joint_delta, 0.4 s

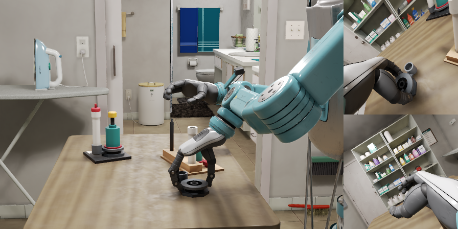R joints 2 26 -20 118 30 -10 66, 489 -99 912, 40 90 -17, 90 -36 23, 50, tips 15 14 124, 21 79 125, 4 79 125. L joints 55 31 -86 112 10 -90 98, 443 107 741, 1 -3 -100, -97 -26 0, 56, tips 15 -11 124, 21 -82 125, 4 -82 125. Torso joints 264. Base. Camera 417 1245 1136, 7 -98 -20, -100 -7 0

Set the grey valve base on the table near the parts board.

R618602443580427196686499t500500500i500500500 L500500500499500502500485t502483498i500512499m500506499
